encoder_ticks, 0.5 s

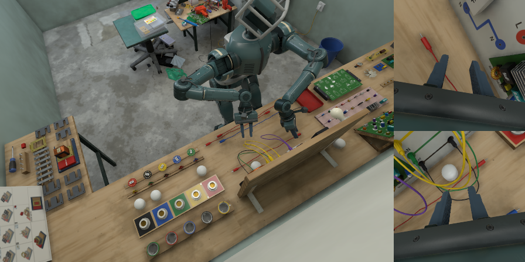R joints 131 63 -125 132 -116 77 -84, 456 -291 180, 60 -21 -77, -42 -91 -8, 30. L joints 106 -6 -113 74 -104 82 -48, 558 -32 117, 54 28 -79, 70 -67 23, 38. Torso joints 316. Base. Camera 803 -690 1145, -45 17 -88, 47 88 -8
3537,2770,629,3547,733,2929,1091,30,3255,1982,763,2896,866,2984,1505,38,316,0,0,2048

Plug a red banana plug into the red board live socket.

3362,2723,624,3537,593,2993,1261,30,3195,1903,728,2739,952,3135,1515,38,315,0,0,2048
